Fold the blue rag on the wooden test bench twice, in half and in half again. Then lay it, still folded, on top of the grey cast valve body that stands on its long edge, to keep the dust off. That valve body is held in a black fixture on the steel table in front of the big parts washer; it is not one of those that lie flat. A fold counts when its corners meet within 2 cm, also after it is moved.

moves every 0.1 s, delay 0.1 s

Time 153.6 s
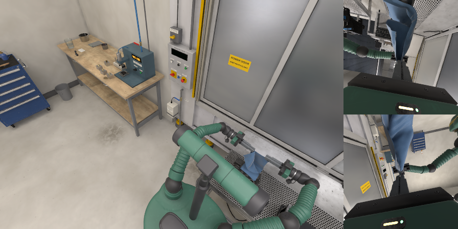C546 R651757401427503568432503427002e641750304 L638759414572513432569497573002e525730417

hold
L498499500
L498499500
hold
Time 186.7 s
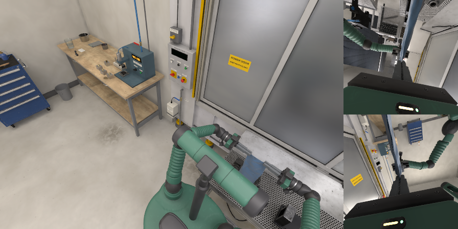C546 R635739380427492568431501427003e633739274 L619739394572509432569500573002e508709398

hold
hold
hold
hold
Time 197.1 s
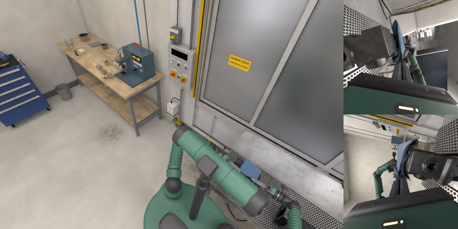C546 R638802383428509568534591524003e643784272 L621802396572512432478411461002e508749434

R498495498500500500512 L497496499500500499512
R496493497 L496494497
R494495495 L494495495
R492499494 L492498493
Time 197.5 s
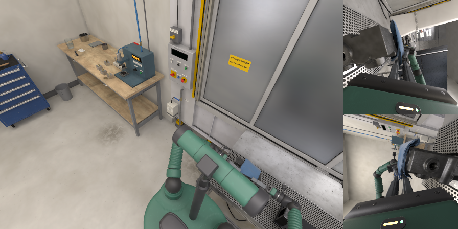C546 R637801382428509569534591524015e643783271 L620801396572512432478411461014e507749434

R491501492 L491501493
R491500489 L488501492500500500500
R492498485e494503486 L483498493
R494495480 L479495495
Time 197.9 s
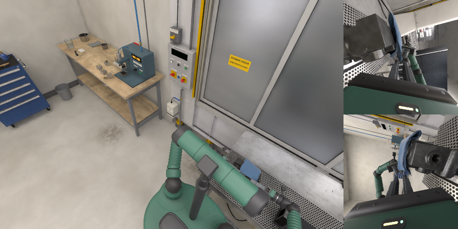C546 R635802379428508569534591524015e641783267 L617802393572512432478411461014e504748434

R497491475 L474490498
R500488473 L472487501
R500491482 L481491501
R499495494
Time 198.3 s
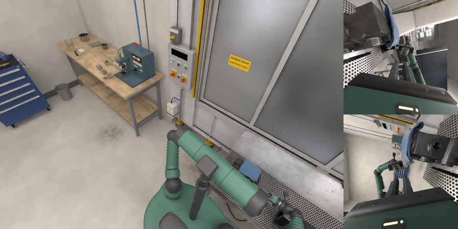C546 R634799369428509569534591524015e638782259 L607799392572512432478411460014e495743432

hold
L500499501
hold
hold
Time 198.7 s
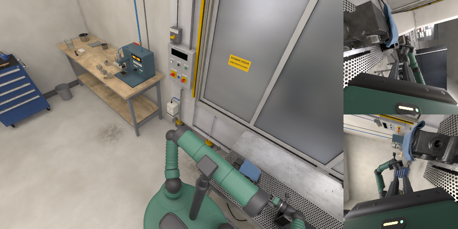C546 R634798368428509569534591524015e638782258 L606798392572512432478411461014e494743432

R498498499 L498498499
hold
hold
R504496492500500500540 L491495504500500500540
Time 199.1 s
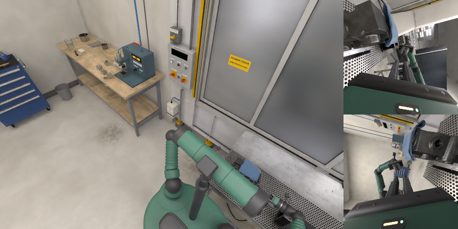C546 R634798367428509568534591524015e637782258 L606798392572512432478411461014e494742432

R509494484500500500540 L483493509500500500540
R512492479500500499540 L478491513500500500540
R513492478500500499540 L477491515500500500540
R511493481500500500540 L480492513500500500539
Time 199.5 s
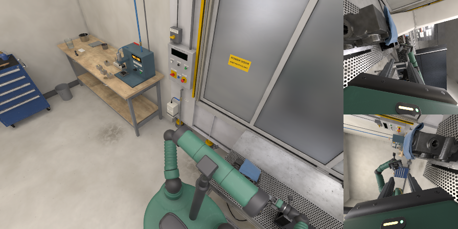C546 R638797362428509569534591524050e637780256 L600796395572512432478411460051e490740430

R509494487 L485494510
R504496493 L491496505
hold
R499499500
